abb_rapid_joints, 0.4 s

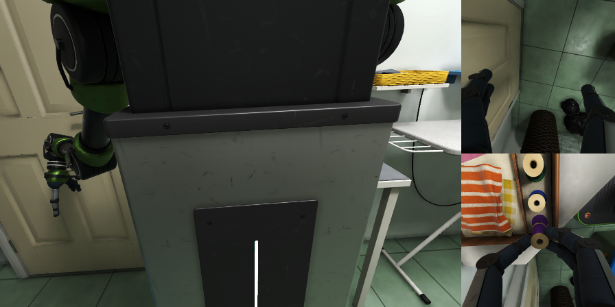R joints -24 15 117 -14 -92 -160, 537 -44 861, 3 4 -100, -100 1 -3, 16, tips 0 -17 145, 12 17 146, -12 17 147. L joints 47 36 56 -28 -112 -48, 448 677 703, 11 10 -99, -99 -3 -12, 126, tips 0 75 145, 12 -74 147, -12 -74 147. Torso joints 494. Base. Camera -350 34 1200, 92 -5 -39, -7 -100 -4
T_ROB_R: MoveAbsJ [-23.8,14.8,117.2,-14.4,-92.0,-160.3], vmax, fine, tool0;
T_ROB_R: g_MoveTo 16.4;
T_ROB_R: Set_thumb [0.0,-16.6,145.2];
T_ROB_R: Set_index [11.5,17.2,145.9];
T_ROB_R: Set_middle [-11.5,16.6,146.7];
T_ROB_L: MoveAbsJ [46.6,36.5,56.0,-28.3,-111.7,-48.4], vmax, fine, tool0;
T_ROB_L: g_MoveTo 126.1;
T_ROB_L: Set_thumb [0.0,75.2,145.4];
T_ROB_L: Set_index [11.5,-74.1,146.5];
T_ROB_L: Set_middle [-11.5,-74.1,146.5];
Set_torso [493.6];
Set_base [0.0,0.0,0.0];

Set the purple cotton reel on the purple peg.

T_ROB_R: MoveAbsJ [-23.9,13.7,116.3,-14.4,-90.0,-159.7], vmax, fine, tool0;
T_ROB_R: g_MoveTo 1.4;
T_ROB_R: Set_thumb [0.0,-5.7,141.6];
T_ROB_R: Set_index [11.5,8.3,143.0];
T_ROB_R: Set_middle [-11.5,5.5,142.8];
Set_base [0.1,0.2,0.0];
